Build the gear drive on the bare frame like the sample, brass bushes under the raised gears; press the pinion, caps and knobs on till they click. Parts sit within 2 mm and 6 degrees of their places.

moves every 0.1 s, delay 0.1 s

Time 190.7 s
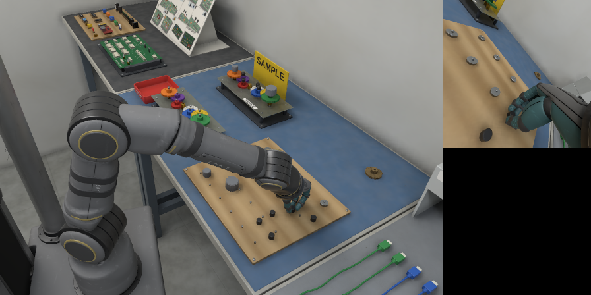C539 R542667391500600500578500562007t513528605i520547606m506548606e453588361

Rt501509497i499498498m499498498
Rt501507498i499500499m500499499
Rt501507498i499497499m500498499
Rt501505499
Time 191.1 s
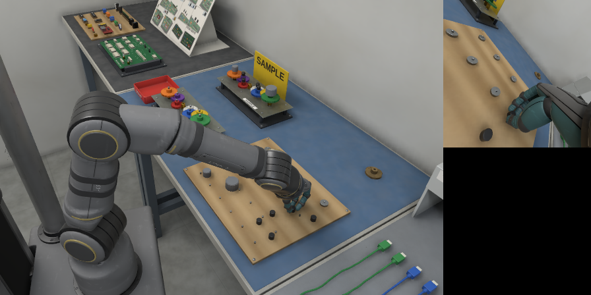C539 R542668391500600500578500562006t513529604i520547606m505549605e453588361

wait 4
R500501500
hold
hold
hold
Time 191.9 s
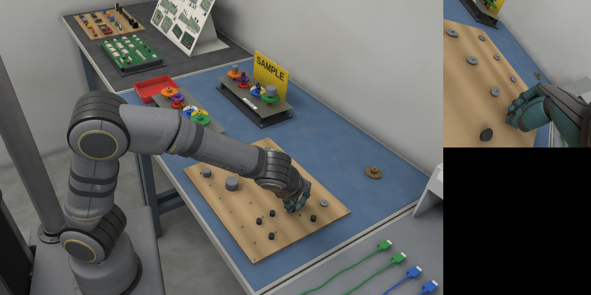C539 R542668391500600500579500562006t513529604i520547606m505548605e453588361

R500491500t501507498i499496499m500497500
R499482500t501508497i499495498m500497499
R497478503t501508498
R493481508500499500500
